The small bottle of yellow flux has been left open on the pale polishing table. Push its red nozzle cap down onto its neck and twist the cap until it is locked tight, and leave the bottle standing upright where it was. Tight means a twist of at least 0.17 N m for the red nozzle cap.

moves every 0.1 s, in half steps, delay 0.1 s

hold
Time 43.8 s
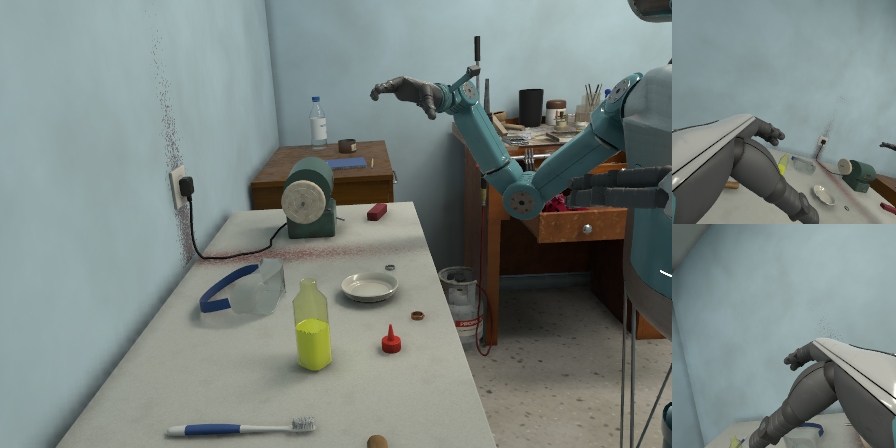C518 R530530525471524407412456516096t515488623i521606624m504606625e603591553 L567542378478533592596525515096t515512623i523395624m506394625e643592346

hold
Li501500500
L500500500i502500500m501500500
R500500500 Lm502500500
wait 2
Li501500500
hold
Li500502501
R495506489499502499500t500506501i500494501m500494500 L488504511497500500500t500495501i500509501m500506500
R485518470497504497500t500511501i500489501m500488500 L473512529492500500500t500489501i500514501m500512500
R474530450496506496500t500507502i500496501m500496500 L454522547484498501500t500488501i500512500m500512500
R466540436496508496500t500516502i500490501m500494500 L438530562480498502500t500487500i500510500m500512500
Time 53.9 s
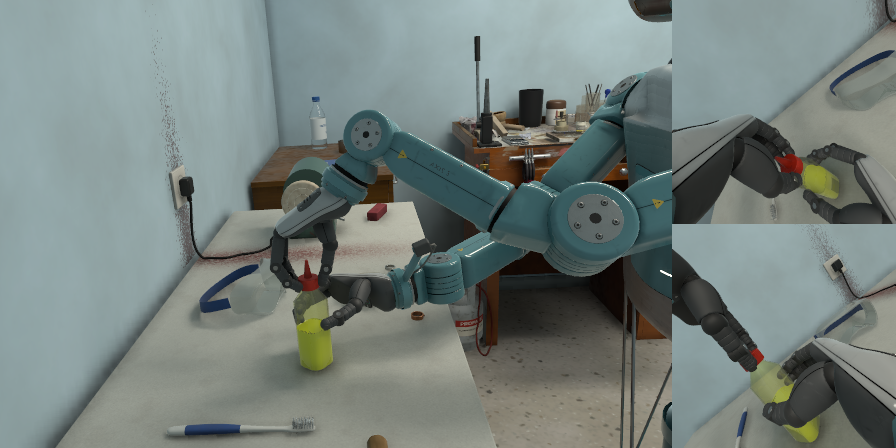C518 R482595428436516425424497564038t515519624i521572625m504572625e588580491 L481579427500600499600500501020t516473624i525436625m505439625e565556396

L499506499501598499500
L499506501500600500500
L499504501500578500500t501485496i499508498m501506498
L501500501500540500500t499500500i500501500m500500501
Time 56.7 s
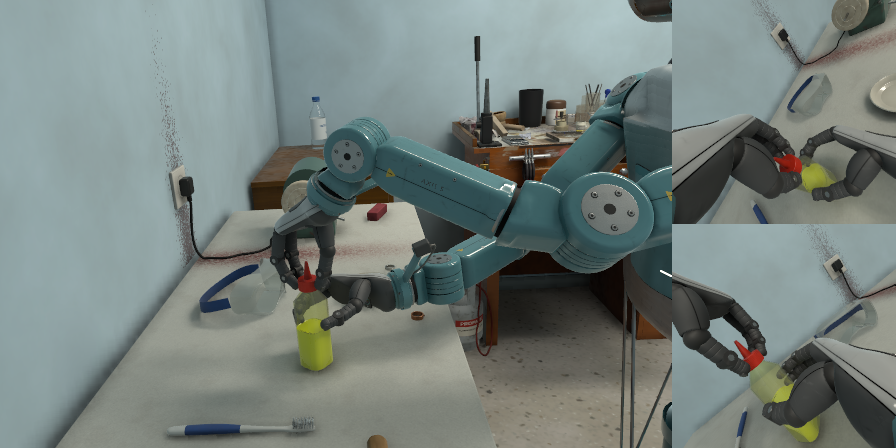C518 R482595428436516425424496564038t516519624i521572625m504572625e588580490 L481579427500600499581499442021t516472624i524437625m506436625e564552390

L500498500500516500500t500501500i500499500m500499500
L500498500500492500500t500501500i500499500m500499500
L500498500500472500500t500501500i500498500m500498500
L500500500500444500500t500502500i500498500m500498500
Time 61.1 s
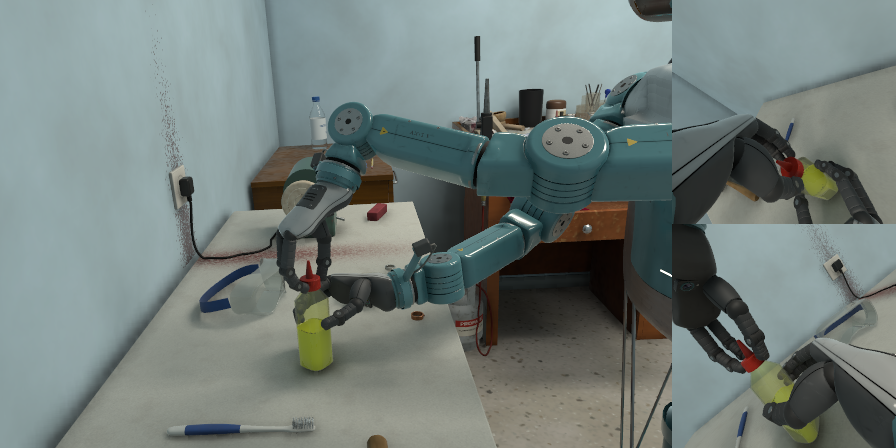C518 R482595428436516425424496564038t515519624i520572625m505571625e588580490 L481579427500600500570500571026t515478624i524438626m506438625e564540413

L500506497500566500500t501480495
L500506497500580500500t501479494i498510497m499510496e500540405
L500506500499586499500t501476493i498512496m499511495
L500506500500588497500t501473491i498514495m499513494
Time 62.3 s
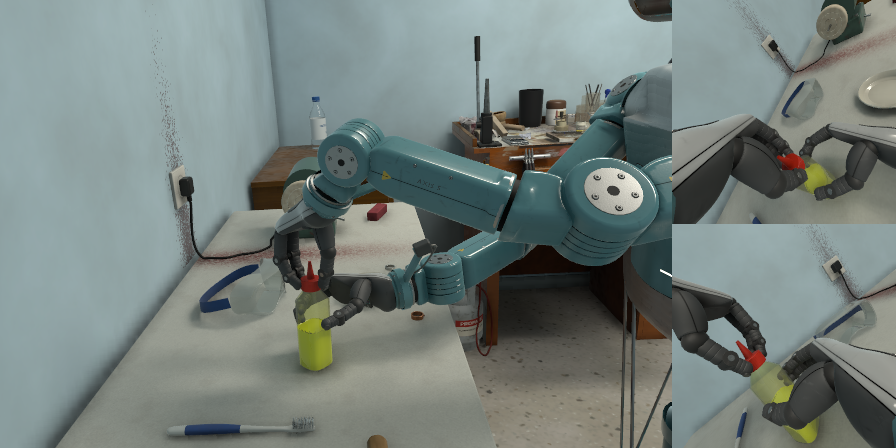C518 R482595428435516425424496565038t516518624i520571625m505571625e588580490 L481579427499600500578500438019t525473624i523437625m505442624e564548388

Lt487472489m500510495
hold
L501504501500496497500t495486497i498509498m500505498
L500502500500486497500t501500500i499500500m501500500
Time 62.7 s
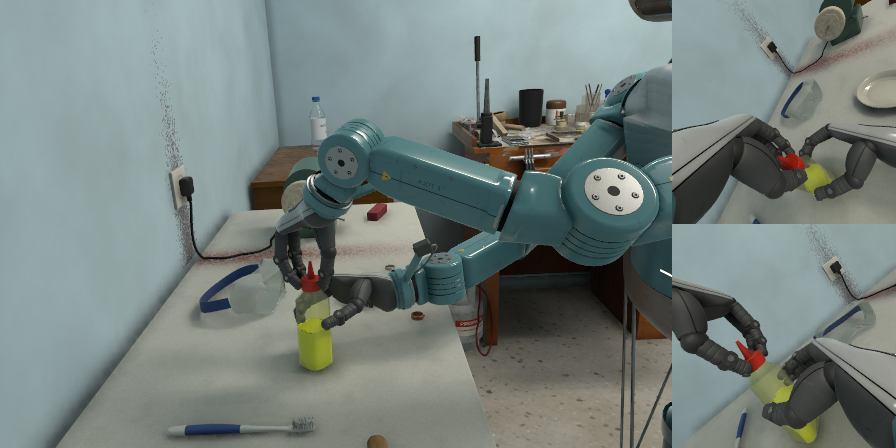C518 R482595428435516426424496565038t515518624i520571625m504571625e588580490 L481579427499600500579501438019t524474624i525437625m505442624e564548388

Rt501516497i500491498m500496499 L501500501500480500500t500501500i500499500m500499500
Rt501500500i500499500m500499500 L501500501500482500500t499501500i500499500m500498500
Rt500499500i500501500m500501500 L501490501500488500500t499502500i500498500m500498500
Rt500499500i500501500m500501500 L500474500t499503500i500498500m500497500
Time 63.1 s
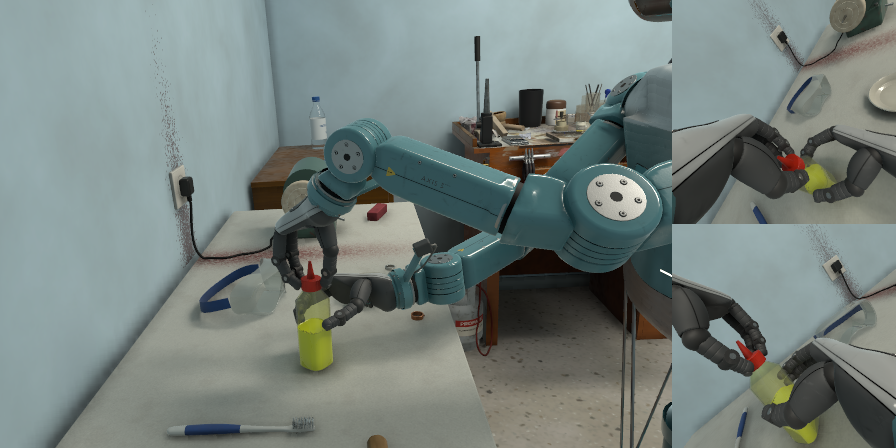C518 R482595428436516425424496565041t516516624i520572625m504571625e588581490 L481579427500600500586500448023t525476624i524435626m505440624e565549387

R504500504t500499500i500502500m500502500 L501446501503496503500t495508500i500492499m500487500
R512496516t500499500i500503500m500503500e504526530 L506418500503494509500t493512500i500487499m501480500
R522492532t500494500i500509500m500509500e507540557 L514412497504492516500t493514501i500484500m501480501e504482463
R533488546t500490500i500514500m500514500e508544581 L524424493507488524500t495508500
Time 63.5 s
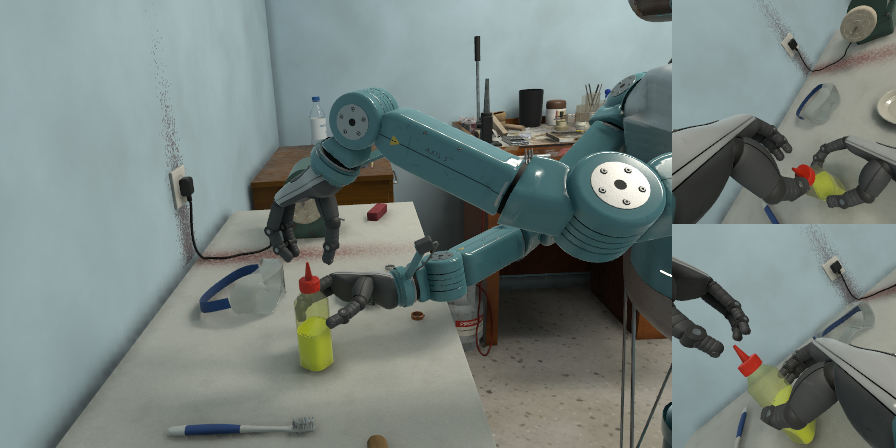C518 R483594430436516425424496564046t515514624i520575625m504575625e589583493 L482566427495600501587504452047t520485624i524424625m506423625e564546385

R539482554t500487500i501517500m500517500e505536595 L536448491509486530500t497503500m500496500
R541478557t500487500i501515500m500515500e502524598 L545466492509486533500t498500500m500499500
R534476556e504516585 L550480494508486528500
R527474551t500496500e506512567 L547486494508488526500
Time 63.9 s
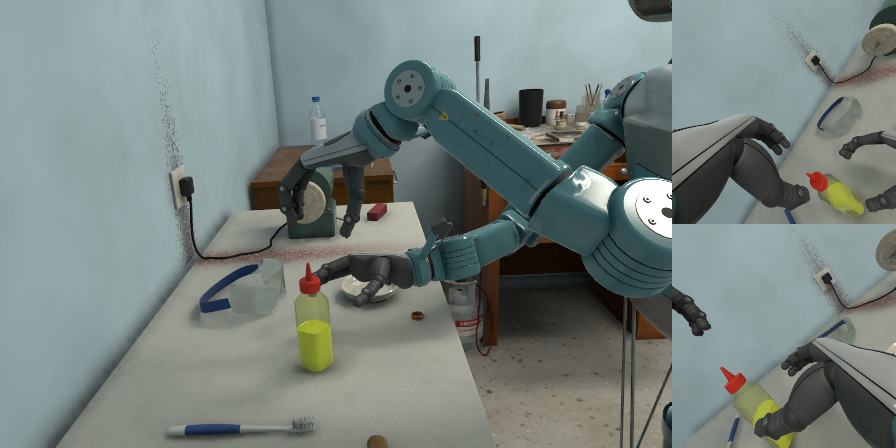C518 R491590441436516425424497564081t515499625i521595625m504594626e590590511 L489556426474596505588526461060t516491624i524416626m506416625e568550372

R518476541e505506548 L541492494507492521500
R511482528m500501500 L530494496504494516500
R504488516 L517498498503496509500
L507500499
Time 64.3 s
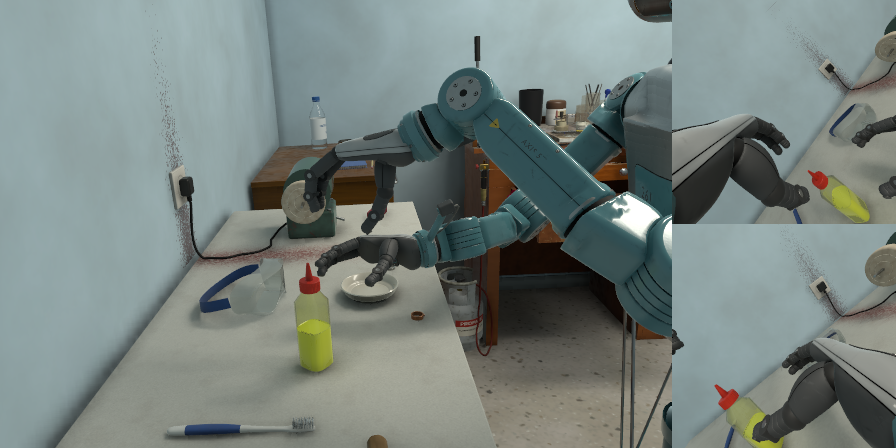C518 R495586449436516425423497564085t515496625i521597625m504597625e591592522 L496554425460592507586540468060t516491625i524416626m506416625e574557364

R499498501
hold
hold
hold
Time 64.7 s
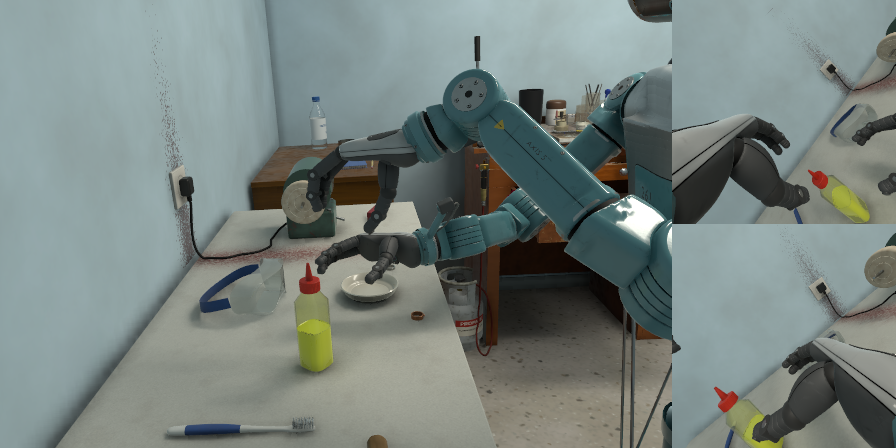C518 R495586449436516425423497564085t515496625i521597625m504597625e591592523 L496554424460591507586540469060t516491625i524416626m506416625e574557363

hold
hold
hold
hold
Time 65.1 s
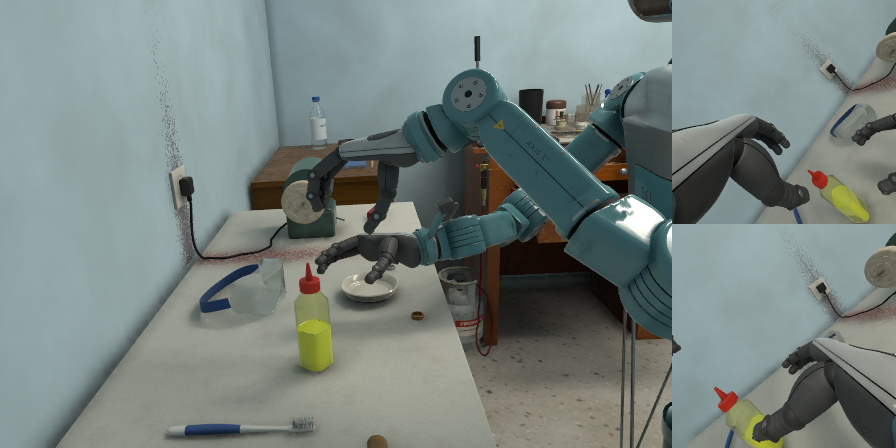C518 R495586449436516425423497564085t515496625i521597625m504597625e591592523 L496554424460591507586540469060t516491625i524416626m506416625e574557363

done
